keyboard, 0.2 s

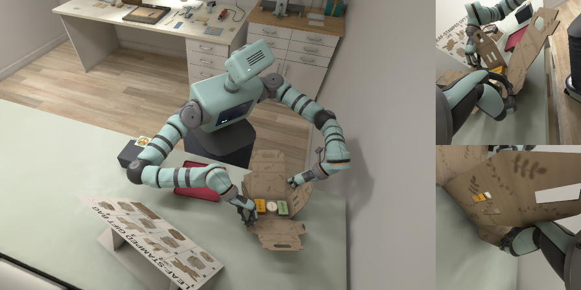R 120 806 338, 10 86 -51, 95 -23 -20, 0, tips 12 33 104, 17 42 105, 3 46 105. L 320 819 496, -9 98 15, 93 2 38, 0, tips 14 -32 90, 20 -41 91, 6 -37 53. Base. Camera 872, 2 76 65, 100 -2 0

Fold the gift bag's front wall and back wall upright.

R> d3 f4 w4 i6 e1 thumb 1 1 -1 L> d4 f5 w13 k5
